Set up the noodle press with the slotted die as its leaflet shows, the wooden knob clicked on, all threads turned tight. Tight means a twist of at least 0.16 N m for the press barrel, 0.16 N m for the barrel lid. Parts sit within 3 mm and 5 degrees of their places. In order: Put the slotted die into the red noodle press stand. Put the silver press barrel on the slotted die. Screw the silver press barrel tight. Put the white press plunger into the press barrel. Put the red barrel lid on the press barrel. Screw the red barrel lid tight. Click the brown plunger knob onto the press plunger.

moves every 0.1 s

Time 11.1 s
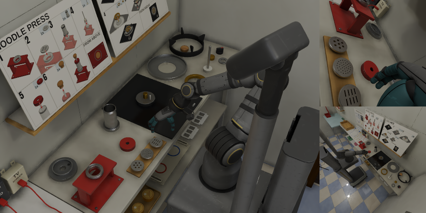C543 R503777509499600499401499488068t513499604i518579605m504580605e590689484

R481539496500484500500
R483532496501489499500
R489520497501494499500
hold
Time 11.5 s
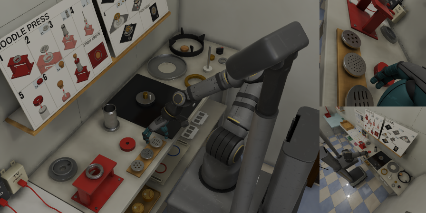C543 R498788508500600500403500474068t513499604i518579605m504580605e583696497

hold
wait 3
R499500500
R498501499
R498503498
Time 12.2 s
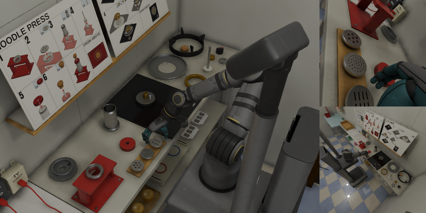C543 R498788508500600500403500474068t513499604i518579605m504580605e583696498

R498504499
R499505500
R499505501
R499506500499500501500
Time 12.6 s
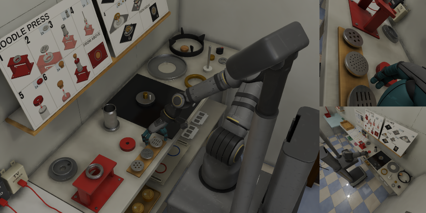C543 R498790507500600500403500474068t513499604i518579605m504580605e582696499

R500506500
R500505500500500500500
hold
hold
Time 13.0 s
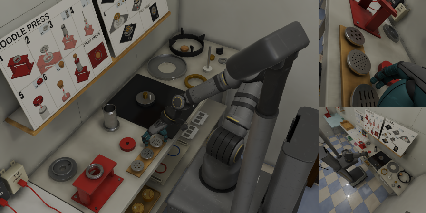C543 R498792507500600500403500474068t513499604i518579605m504580605e582697500

hold
Rt500504500i500496500m500497500
Rt500506500i500494500m500495500
Rt500506500i500494500m500495500
Rt500506500i500494500m500495500
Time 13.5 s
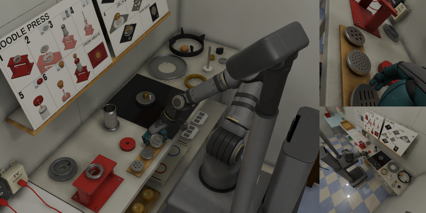C543 R498792507500600500403500474057t513505604i518573605m504575605e582697500

Rt500506500i500494500m500495500
Rt500505500i500494500m500495500
Rt500501500i500494500m500495500
Ri500500501m500495500
Rm500495500
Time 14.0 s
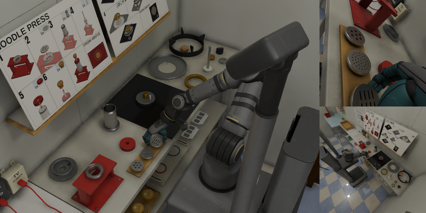C543 R498792507500600500403500474050t513507604i518569605m504569605e582697500

Ri500499500m499500500
Rt500507500i500495499m500499499
Rt500513499i500492499m500497499
Rt500516499i500491499m501495499
hold
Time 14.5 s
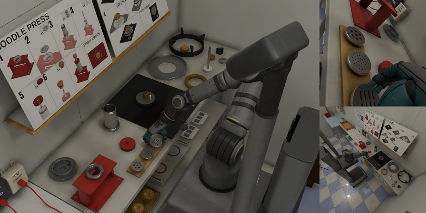C543 R498792507500600500403500474047t513508604i518568605m503568605e582697500

Rt501515499i499490499m500494499
hold
hold
R497487498
